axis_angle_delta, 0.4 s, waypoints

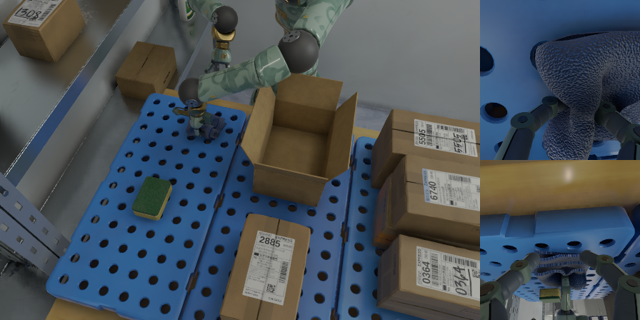R 352 97 93, 37 37 -85, -70 71 0, 30, tips 0 -21 97, 0 20 97. L 463 207 55, -7 -5 -100, -76 -64 9, 8, tips 0 25 96, 0 5 94. Camera 689 795 855, -28 -48 -83, -87 50 0

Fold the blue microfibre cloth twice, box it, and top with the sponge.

right position: 0.0 0.1 0.0; gripper: 3.0; thumb: 0.0 0.0 0.0; index: 0.0 0.0 0.0
left position: -1.5 -1.1 3.7; rotation: 0.73 -0.69 0.03 1.6; gripper: 0.0; thumb: 0.0 -1.3 -0.2; index: 0.0 1.1 -0.7
